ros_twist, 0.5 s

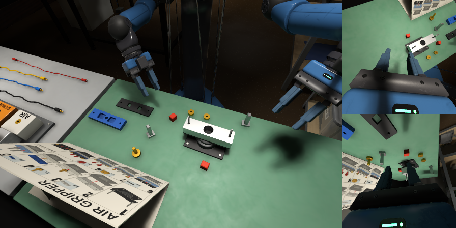R 468 -151 973, 48 41 -78, -73 67 -10, 41. L 639 227 1069, 37 -53 -76, -82 -57 0, 46. Base. Camera 913 6 1433, -59 -13 -80, -10 99 -8

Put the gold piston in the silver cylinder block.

right_twist: {linear: {x: 0.101, y: -0.027, z: -0.008}, angular: {x: 0.93, y: 0.63, z: -1.27}}
right_gripper: {position: 0.041}
left_twist: {linear: {x: 0.000, y: 0.000, z: 0.000}, angular: {x: 0.00, y: 0.00, z: 0.00}}
left_gripper: {position: 0.046}
cmd_vel: {linear: {x: 0.000, y: 0.000}, angular: {z: 0.000}}
